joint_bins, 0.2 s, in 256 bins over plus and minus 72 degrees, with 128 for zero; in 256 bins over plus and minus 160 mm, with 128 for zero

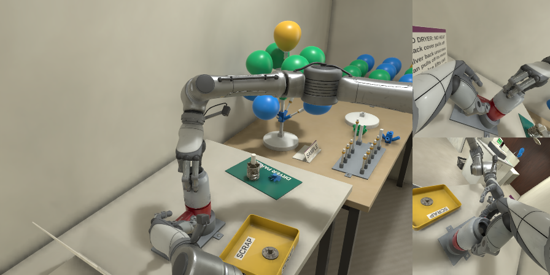R joints 86 23 -65 59 117 -77 -65, 695 59 173, 1 1 -100, -41 91 0, 67, tips 12 9 134, 26 92 135, 7 92 135, -11 47 60. L joints 17 52 -33 119 17 -27 115, 644 187 151, 32 -89 -34, -94 -34 0, 30, tips 13 -19 134, 16 -82 135, 7 -47 81, -11 -43 72. Torso joints 691. Base. Camera 158 702 735, 54 -70 -46, -80 -59 -4

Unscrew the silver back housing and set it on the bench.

129 124 130 121 128 121 118 128 128 128 128 128 128 128 128 128 128 128 128 128 128 128 128 128 128 127 128 73 128 128 128 128 128 128 128 128 128 128 128 128 128 128 128 128
